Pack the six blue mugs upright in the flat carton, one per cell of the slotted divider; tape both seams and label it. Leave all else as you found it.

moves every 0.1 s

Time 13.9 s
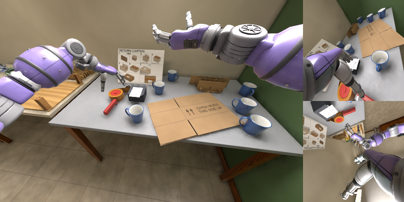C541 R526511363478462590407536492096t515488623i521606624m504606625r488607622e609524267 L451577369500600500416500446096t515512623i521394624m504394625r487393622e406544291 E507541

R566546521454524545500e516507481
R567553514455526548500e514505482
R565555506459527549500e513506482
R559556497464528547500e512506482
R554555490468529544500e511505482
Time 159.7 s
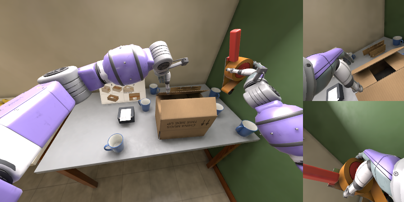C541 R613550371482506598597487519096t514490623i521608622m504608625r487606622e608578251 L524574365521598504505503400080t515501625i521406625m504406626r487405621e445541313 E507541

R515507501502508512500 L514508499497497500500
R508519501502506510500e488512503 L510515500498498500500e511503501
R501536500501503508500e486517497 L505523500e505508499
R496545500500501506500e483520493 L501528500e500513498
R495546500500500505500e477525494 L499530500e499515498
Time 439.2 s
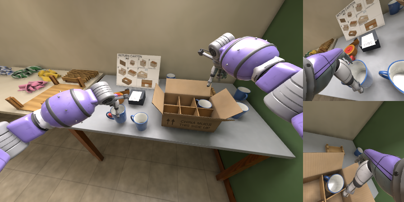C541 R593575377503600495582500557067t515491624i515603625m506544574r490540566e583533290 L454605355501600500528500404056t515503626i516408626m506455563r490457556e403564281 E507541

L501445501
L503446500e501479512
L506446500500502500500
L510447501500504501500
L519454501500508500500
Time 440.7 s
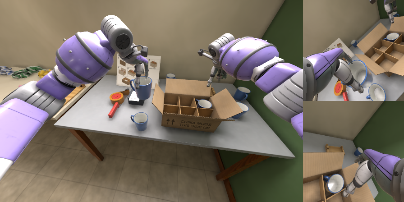C541 R593575377503600495582500557067t515491624i515603625m506544574r490540566e582533290 L494561357500600499460499408056t515503626i516408626m506455563r490457556e425547302 E507541

L529499501500518499500
L529499501500519499500
L529500501500518500500
L531501502500518500500
L534503502500517500500
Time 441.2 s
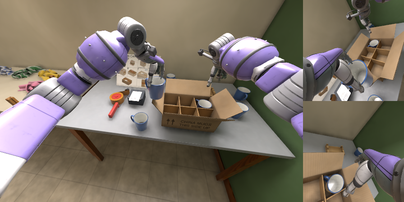C541 R593575377503600495582500557067t515491624i515603625m506544574r490540566e582533290 L511562357500600499431499427056t517503626i515408626m506455563r490457556e436547306 E507541

L540510502501514499500t500464500
L546516502501511499500
L545522502500508500500
L542527501500507500500e531506501
L530537501e519513498
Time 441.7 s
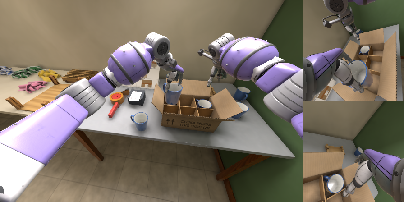C541 R593575377503600495582500557067t515491624i515603625m506544574r490540566e582533290 L533573358500600499419499441056t517503626i515408626m506455563r490457556e453549308 E507541

L518543501e511519495
L507529500500500499500e504515496
L502511500e500506498
hold
L500499500501500500500
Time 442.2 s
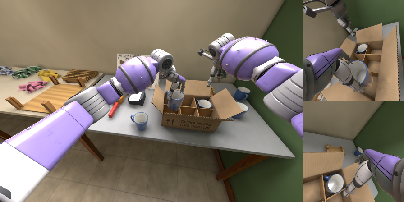C541 R593575377503600495582500557067t515491624i515603625m506544574r490540566e582533290 L536583359501600499419500441056t517503626i515408626m506455563r490457556e456554307 E507541

Lt499465500
hold
L500501500
L499513500500500501500
L499526501500500502500
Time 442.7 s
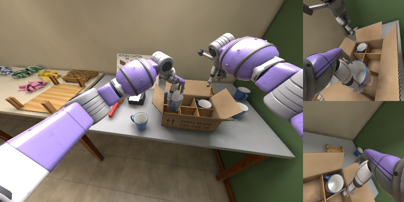C541 R593575377503600495582500557067t515491624i515603625m506544574r490540566e582533290 L536587359499600499419499441056t515503625i515408626m506455563r490457556e456555306 E507541

L499529501
L500526500
L500531499
L500536500
L500538500
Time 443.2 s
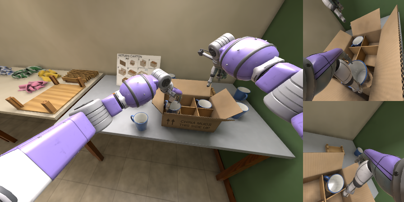C541 R593575377503600495582500557067t515491624i515603625m506544574r490540566e583533290 L536605359499600499419498441056t515503625i515408626m506455563r490457556e456563303 E507541

L500534500
L500526500
L500519500
L500510499
Lt502465501i502538496
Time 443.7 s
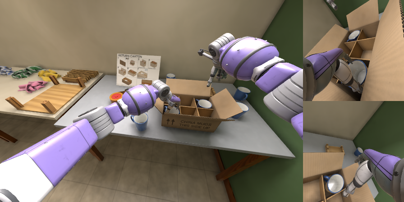C541 R593575377503600495582500557067t515491624i515603625m506544574r490540566e582533290 L536616359499600499419499441056t515503625i515408626m506455563r490457556e458569301 E507541

L500499500
hold
L500500500t501473502i502529499
Lt500491502i501510501
Lt499500500i500499500
Lt500501500i500499500
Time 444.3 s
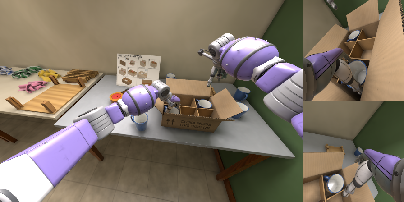C541 R593575377503600495582500557067t515491624i515603625m506544574r490540566e583533290 L536616359499600499419499441060t515506625i515407626m506455563r490457556e458569301 E507541

Li500498500
Lt500501500i500498501
hold
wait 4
Lt500499500
Lt500498501
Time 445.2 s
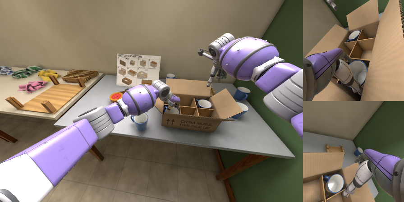C541 R593575377503600495582500557067t515491624i515603625m506544574r490540566e582533290 L536616359499600499419499441062t515507625i515404627m506455563r490457556e458569301 E507541

hold
L500498500
L500487500
L500473500e496486507
L500460501i500498500m500501502r500501502
L500452500t500502500i500495499m500501505r500501505
